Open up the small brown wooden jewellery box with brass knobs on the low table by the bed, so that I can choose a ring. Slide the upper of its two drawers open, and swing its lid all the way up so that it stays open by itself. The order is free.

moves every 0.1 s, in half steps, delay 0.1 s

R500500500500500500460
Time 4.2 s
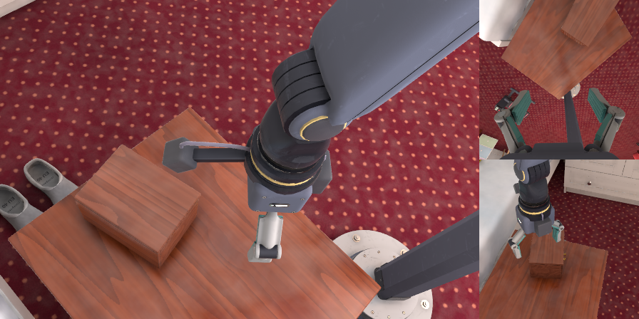C561 R526615296500600500499500600096e559492302

R497506505500496503460
R494514515499492506460
R491528530499486508500
R484542547500478516500
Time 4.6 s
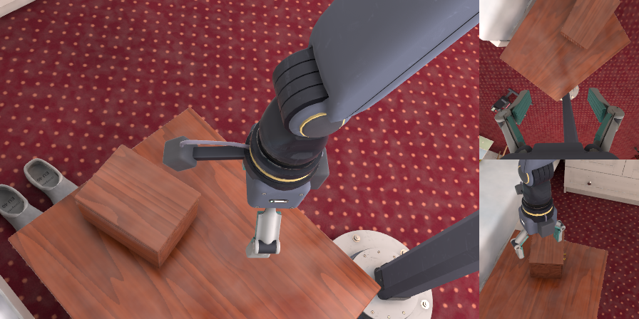C561 R525618298497600500495500600093e559493303

R482552558499472518460
R482552563499470521460
R482552566499468521460
R483550568499468521464
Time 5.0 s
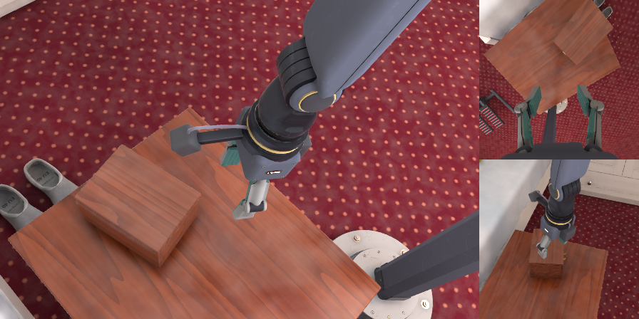C561 R521629311483599497473498596060e552500314

R483550568498470522500
R483550568499470521500
R483550568499470521500
R484550567499470521500
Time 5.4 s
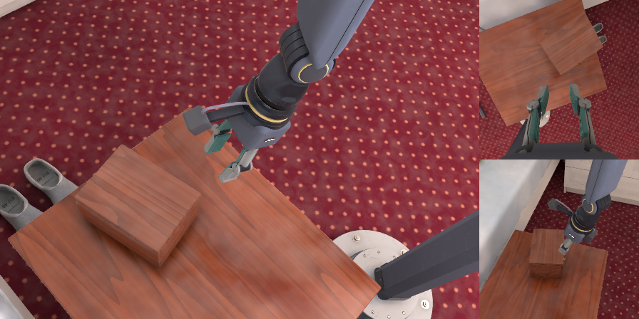C561 R517640326469595490452493587034e548511332

R483552565499470521500
R480554565499468521500
R481556562499468521500
R477558557499470521500
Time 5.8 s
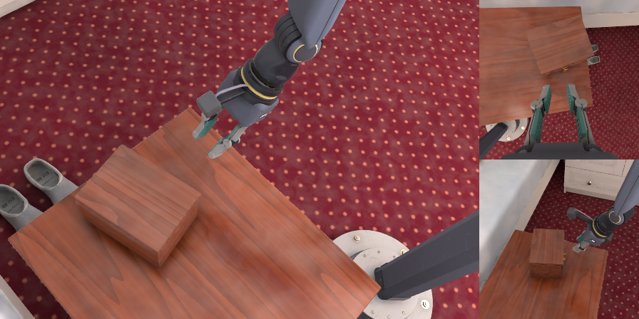C561 R513652341458589480434485573029e551527353

R473560550498470520500e553598585
R470564545499470521500e538598547
R471562534501474520500e507586502
R473554514501478514500e492572478
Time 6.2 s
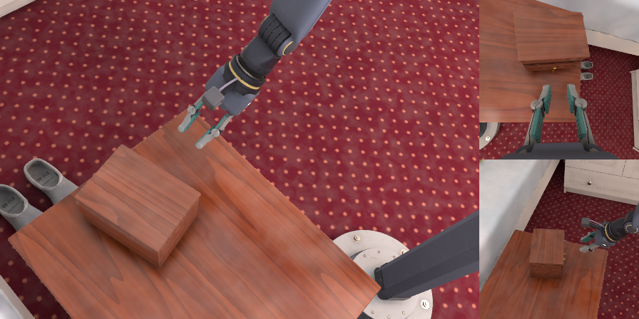C561 R506668352449580468421473555029e560552369

R476542502500484510500e491556476
R483530498e495538481
R489516496e497520490
hold
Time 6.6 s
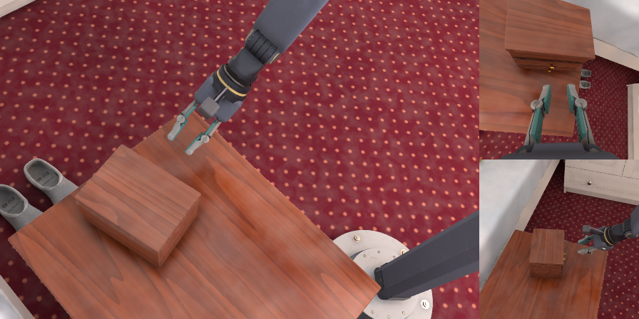C561 R503674352448578464419469549029e559560366

hold
hold
R498500501
hold
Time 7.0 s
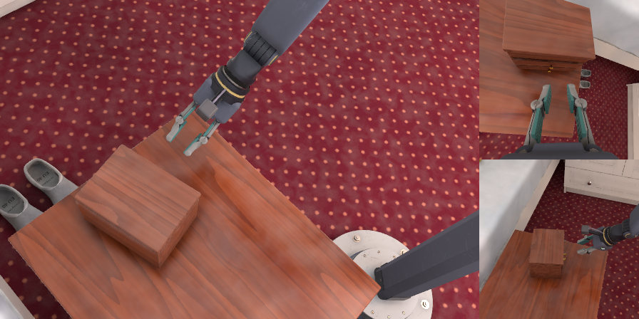C561 R502675352448578464419469550029e559561365

hold
R500502497
R495510491
R491522482
R485534471
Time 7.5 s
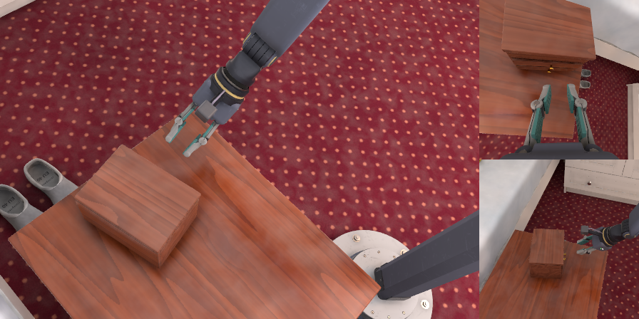C561 R501676350448578464419469549029e558564363

R481542464
R480538465
R483530473
R489520480
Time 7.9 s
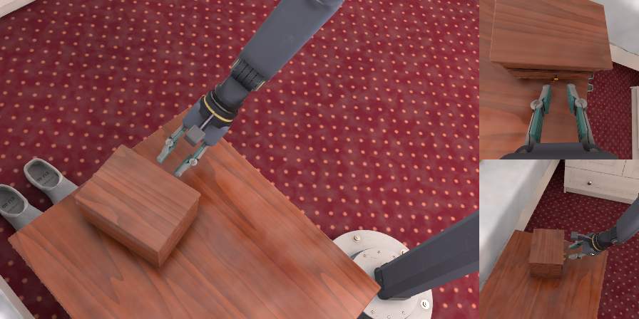C561 R497685343449578464419469550029e557573356

R493512488
R495506494
hold
hold
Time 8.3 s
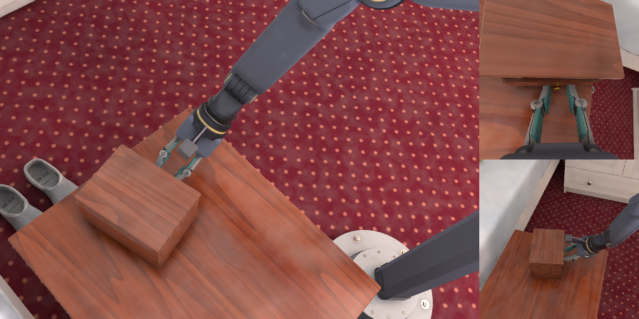C561 R496687341448578464419469550029e557575354

hold
hold
R500500500500500500471
hold
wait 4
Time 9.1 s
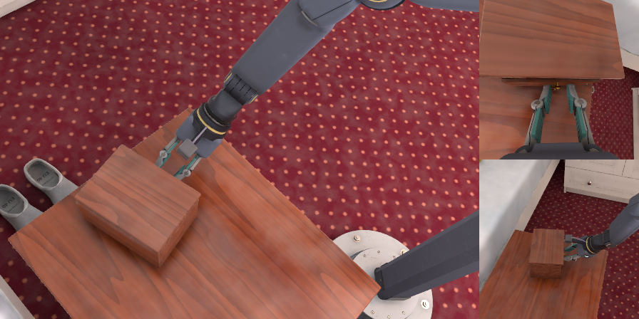C561 R496687341448578464419469550025e557575354

hold
hold
hold
hold
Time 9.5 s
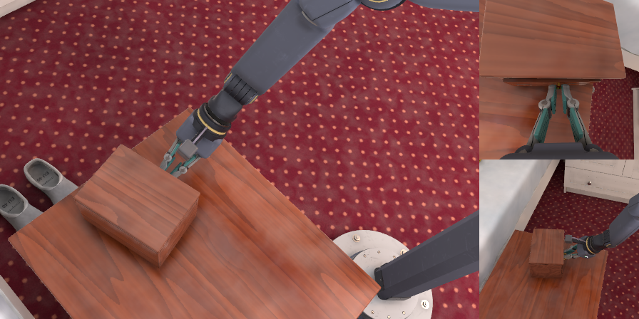C561 R496687340448578464419469550009e557575354

hold
hold
R501500504
R506504511
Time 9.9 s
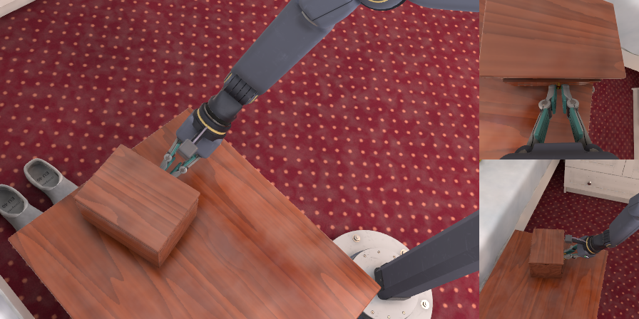C561 R496687341449578464419469549009e557575354

R513504523
R522504536
R527504543
R529504549
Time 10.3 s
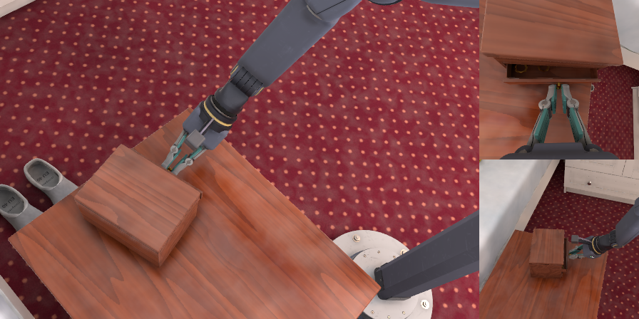C561 R499687346448577464419469549009e558575356

R530504547
R528504544502502499500
R525504537
R519504526
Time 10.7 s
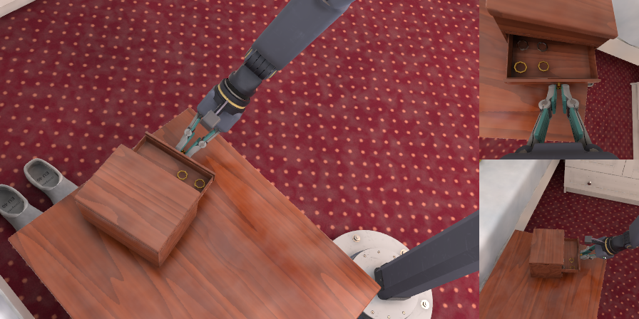C561 R505687356448577464419469550009e561575361

R511504514
R506504508
hold
hold
